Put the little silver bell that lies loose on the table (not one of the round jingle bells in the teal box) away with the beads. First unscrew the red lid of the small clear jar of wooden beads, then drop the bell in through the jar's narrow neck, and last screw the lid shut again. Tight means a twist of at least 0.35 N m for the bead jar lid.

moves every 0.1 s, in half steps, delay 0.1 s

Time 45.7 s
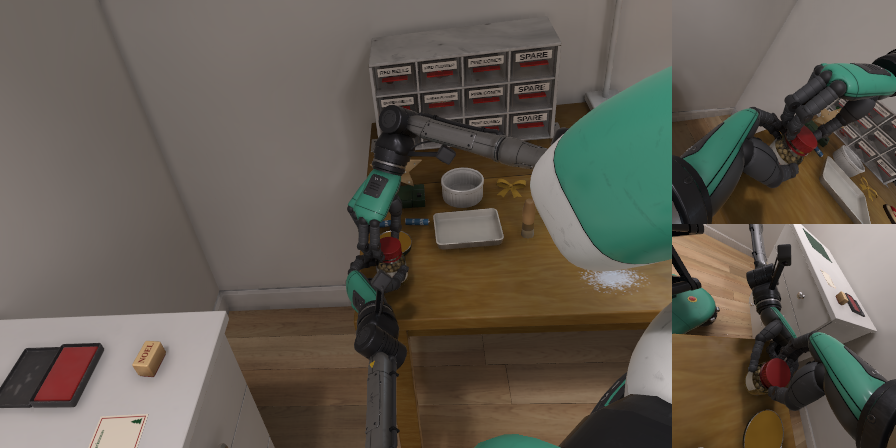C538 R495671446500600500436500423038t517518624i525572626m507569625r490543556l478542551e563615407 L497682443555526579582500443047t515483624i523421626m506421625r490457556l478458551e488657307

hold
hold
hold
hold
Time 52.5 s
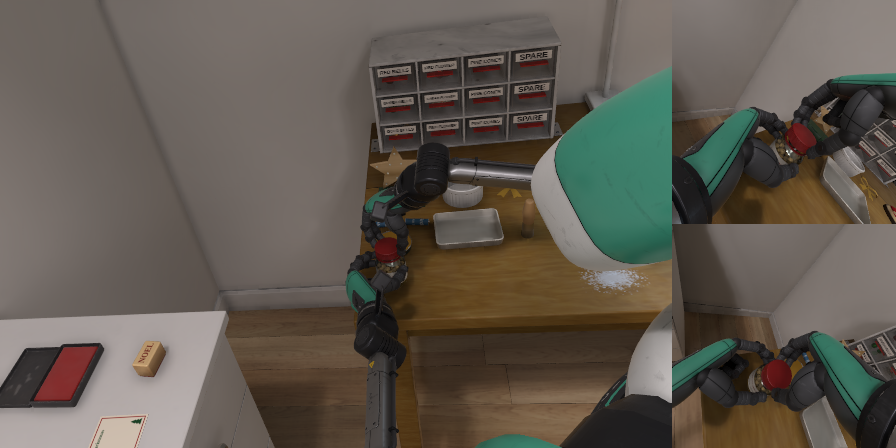C538 R497672447500600499439500579037t512518624i525571625m507569625r490543556l478542551e595633410 L496682443555526579582500443046t515483624i523421626m505421625r490457556l478458551e488657307

R498504499500606500500e414506478
R497504498500602500500
R498504496501588498500
R498504496499570497500t511547481i496475491m498480492
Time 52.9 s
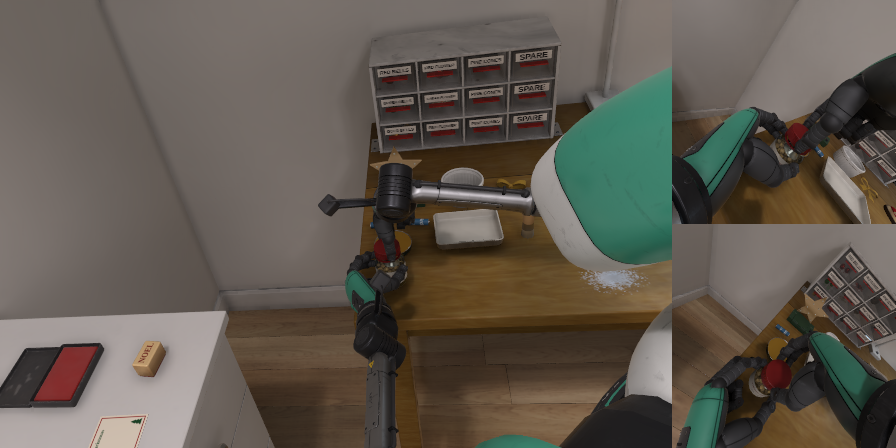C538 R497672446499600500506500600037t513518624i525571625m507569625r490543556l478542551e580635406 L496682443555526579582500443046t516483624i523421626m505421625r490457556l478458551e488657307

R498504499499542497500
hold
hold
hold
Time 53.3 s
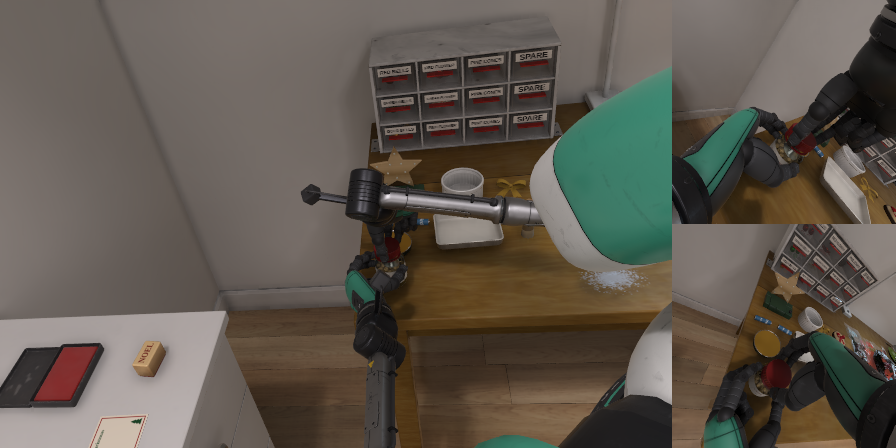C538 R497672446501600500538499593037t515518624i525571625m506569625r489543556l478542551e570634402 L496682443555526579582500443046t516483624i523421626m505421625r490457556l478458551e488657307

R496502499499500502500
hold
hold
hold
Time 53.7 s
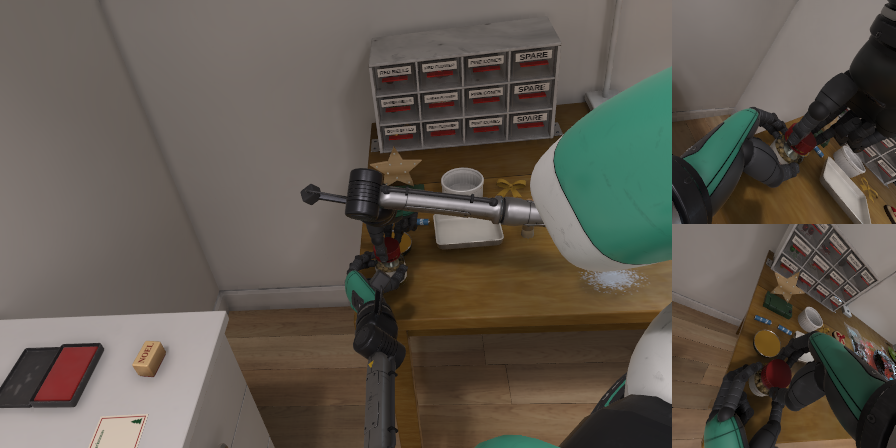C538 R497672446500600500538500593038t515518624i525571625m506569625r489543556l478542551e570634402 L496682443555526579582500443046t516483624i523421626m505421625r490457556l478458551e487657307

hold
hold
hold
R497504501
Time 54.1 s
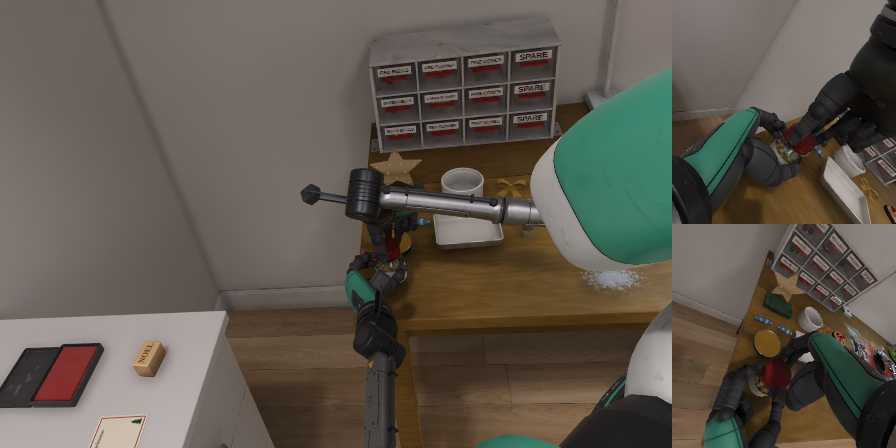C538 R497672446500600500538499593038t515518624i525571625m506569625r489543556l478542551e570634402 L496682443555526579582500443046t516483624i523421626m505421625r490457556l478458551e487657307

hold
hold
hold
hold
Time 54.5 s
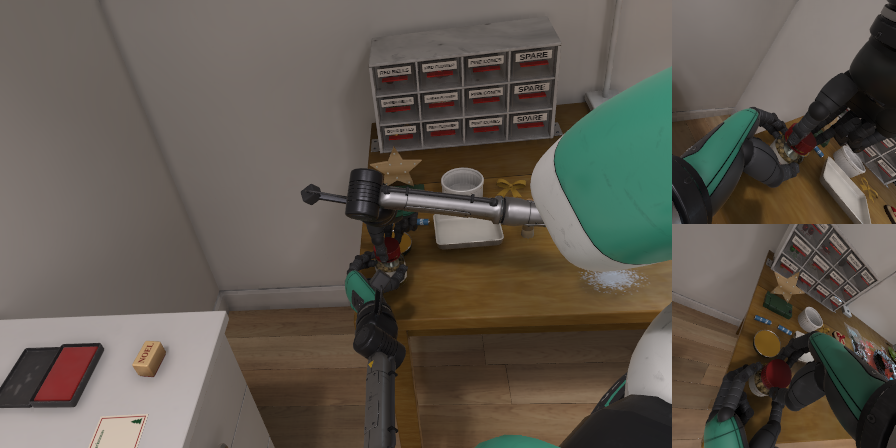C538 R497672446500600500537500593037t515518624i525571625m506569625r489543556l478542551e570634402 L496682443555526579582500443046t516483624i523421626m505421625r490457556l478458551e487657307

hold
hold
hold
hold
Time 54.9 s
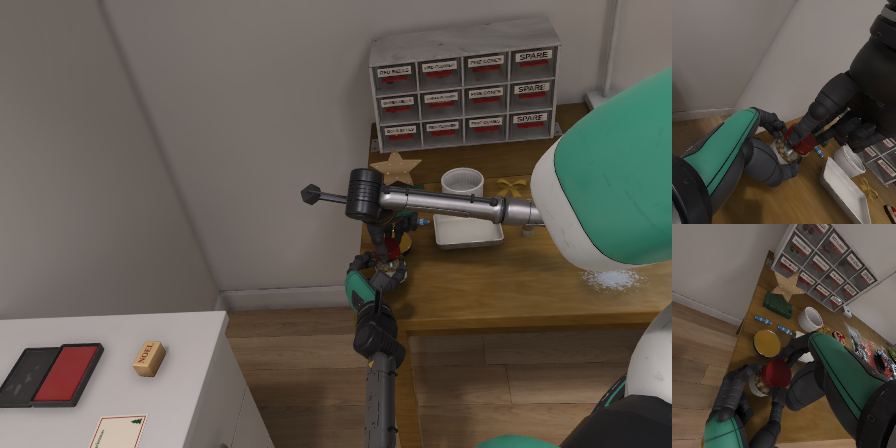C538 R497672446500600500538500593037t515518624i525571625m506569625r489543556l478542551e570634402 L496682443555526579582500443046t516483624i523421626m505421625r490457556l478458551e487657307

hold
hold
hold
hold
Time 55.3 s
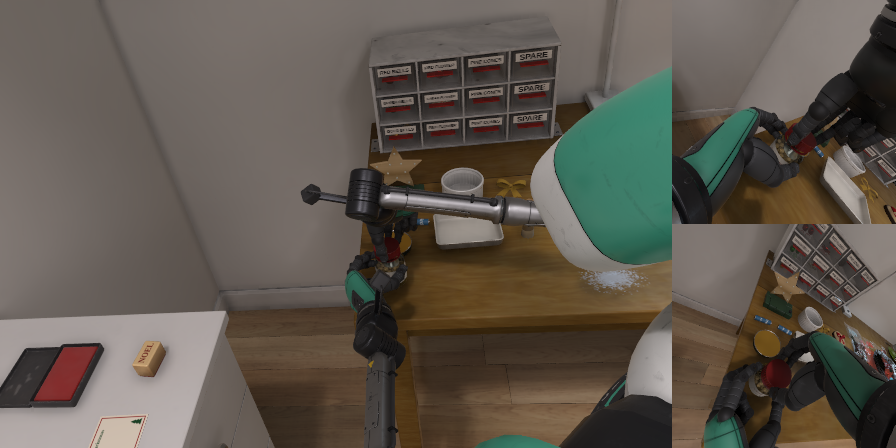C538 R497672446500600500538500593037t515518624i525571625m506569625r489543556l478542551e570634402 L496682443555526579582500443046t516483624i523421626m505421625r490457556l478458551e487657307

hold
Lt502452481i498528493
hold
hold
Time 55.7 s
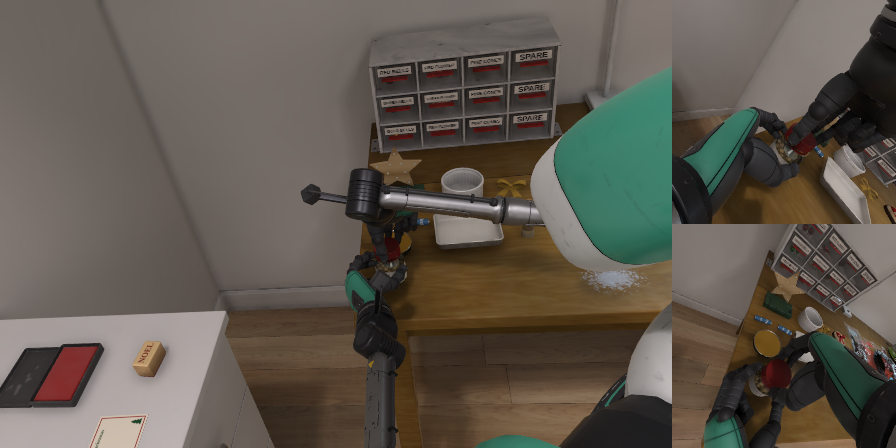C538 R497672446500600500538500593037t515518624i525571625m506569625r489543556l478542551e570634402 L496682443555526579582500443046t516483624i523421626m505421625r490457556l478458551e487657307

hold
hold
hold
Ri496473491m500481493
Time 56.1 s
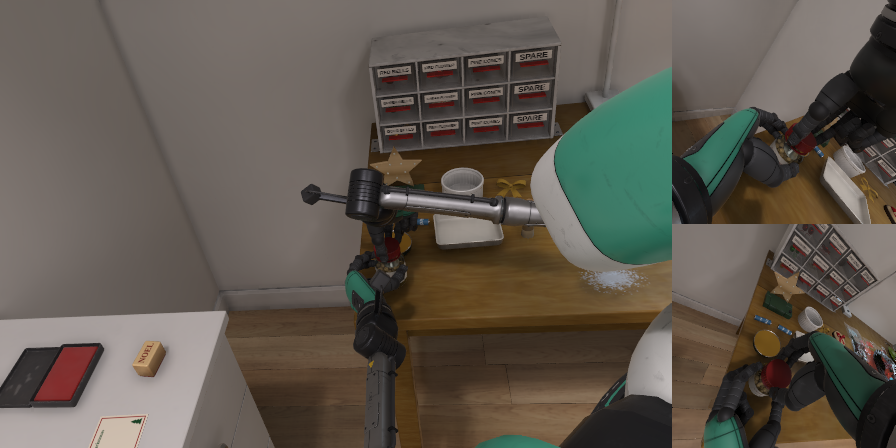C538 R497672446500600500538500593037t515518624i525571625m506569625r489543556l478542551e570634402 L496682443555526579582500443046t516483624i524421626m505421625r490457556l478458551e487657307

hold
hold
hold
hold
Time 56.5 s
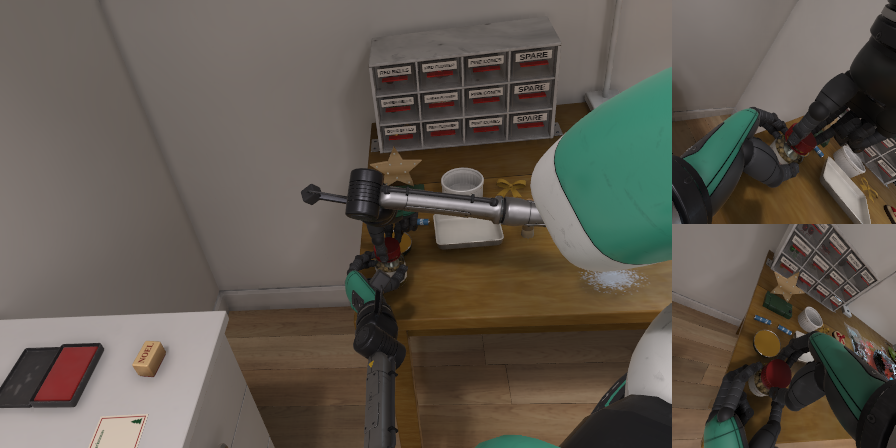C538 R497672446500600500538500593038t515518624i524571625m506569625r490543556l478542551e570634402 L496682443555526579582500443046t516483624i524421626m505421625r490457556l478458551e487657307

hold
hold
hold
hold
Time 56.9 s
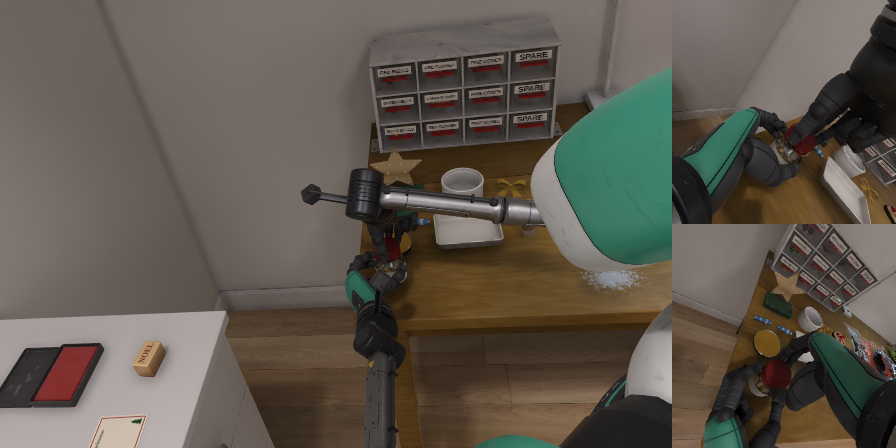C538 R497672446500600500538500593038t515518624i524571625m506569625r490543556l478542551e570634402 L496682443555526579582500443046t516483624i524421626m505421625r490457556l478458551e487657307

hold
hold
R497502501499498502500t508544485i497476492m499483494
R497504501499494502500t503521496i498489498m500492498
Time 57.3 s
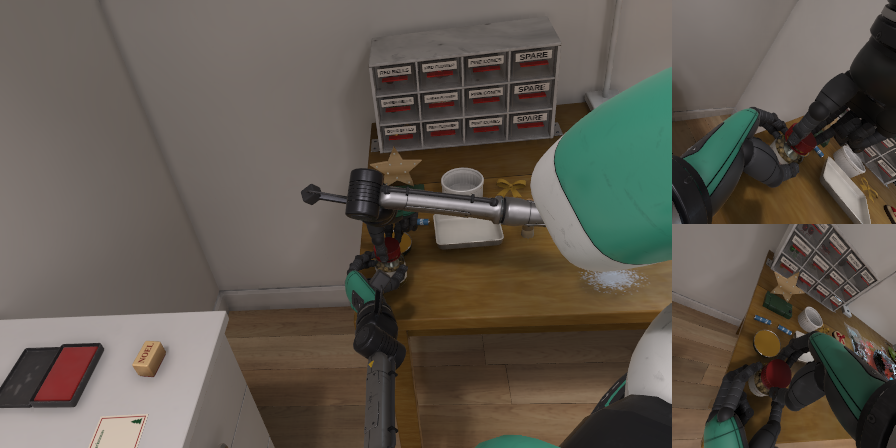C538 R497672446500600500538500593038t515518624i524571625m506569625r490543556l478542551e570634402 L496682443555526579582500443046t516483624i524421626m505421625r490457556l478458551e487657307

R497504501499490502500t500499500i500500501m501500500
R496504499500484500500i500501500m500501500
R496504499500474500500t500499500i500502500m500502500
R497502501500460500500t501499500m500502500
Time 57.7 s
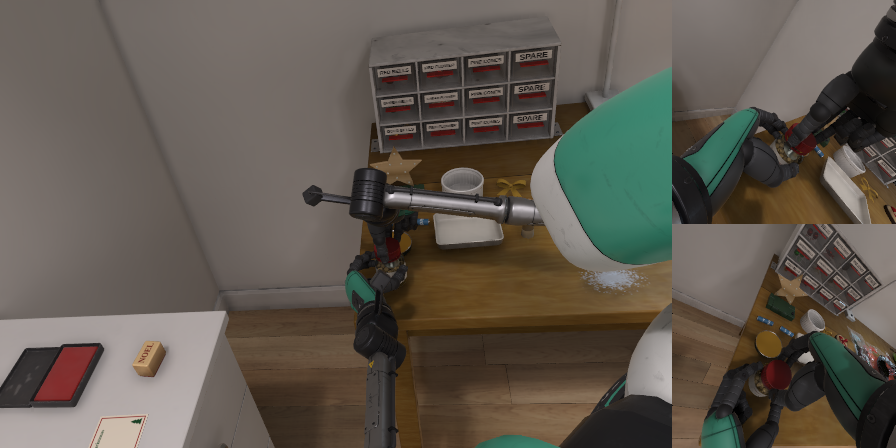C538 R497672446500600500532500595042t515515625i524573626m506570625r489543556l478542551e572635403 L496682443555526579582500443046t515483624i524421626m505421625r490457556l478458551e488657307

R499500502499438502500t501497500i500503500m500503500e559500523
R499498502499418502500t500494500i500508500m501509500r500498504l501498503
R502496501500402500500t500492499i500512499m501515499r500499504l501497504
R500496500500392500500t500495500i500508500m500511500r500498507l500499503
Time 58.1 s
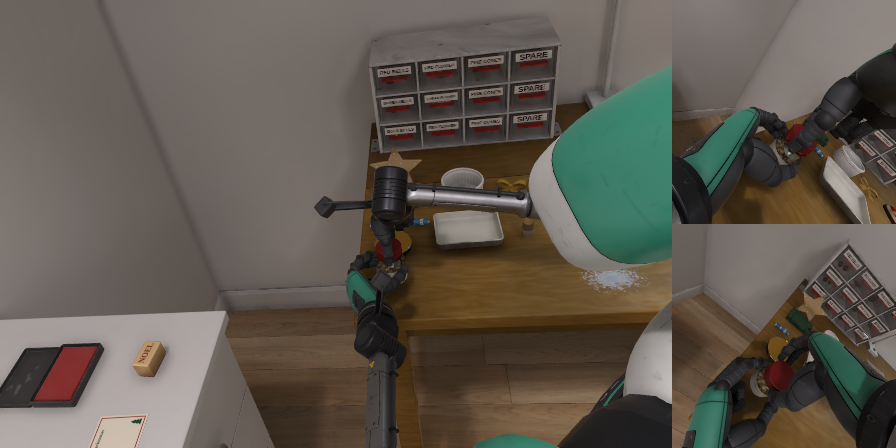C538 R497672446500600500492500600050t515512625i524577626m506576625r490543557l478542551e582635406 L497682443555526579582500443046t514483624i524422626m505422625r490457556l478458551e488657307

R500498500500388500500t500499500i500504500m500505500r500499504l500499502e576480523
R500496500499388502500r500500503l501498503
R499496502499388502500m500499500r500500502l501498503
R496496502498390503500r500500502
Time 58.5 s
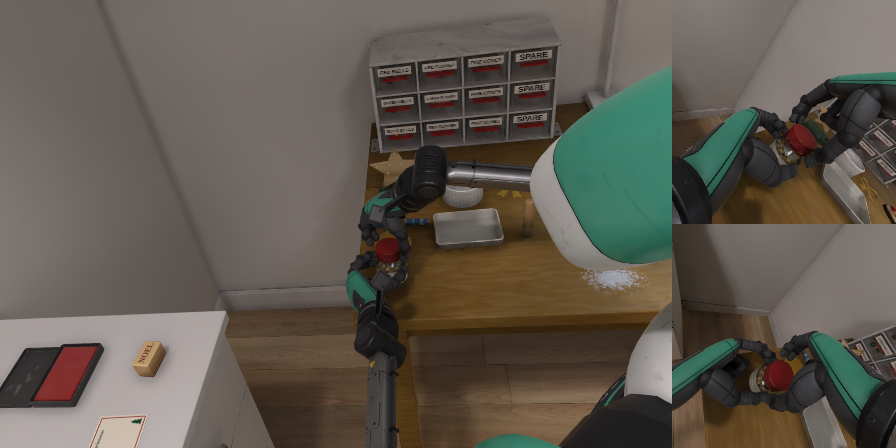C538 R496672446502600500426501567064t515507624i524586626m507586625r490541563l478539556e597632410 L497682443556526579582500443046t514483624i524422626m506422625r490457556l478458551e488657307

R496498502501392503500r500500502l500500502 Lt505451480
R496498502501392503500r500500502
R497498501499390502500
R496498499499390502500l501501501
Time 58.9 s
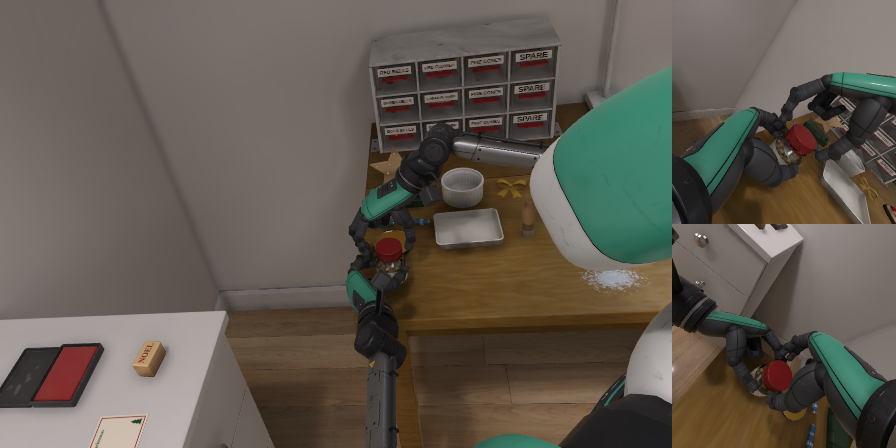C538 R496672446501600501400501499063t515508624i524586626m506586625r490541565l478538559e594628412 L497682443555526579582500443046t514483624i524422626m506422625r490457556l478458551e488657307

R497498498499404502500
R497498498500426500500
R500498500500458500500
R500498500500482500500
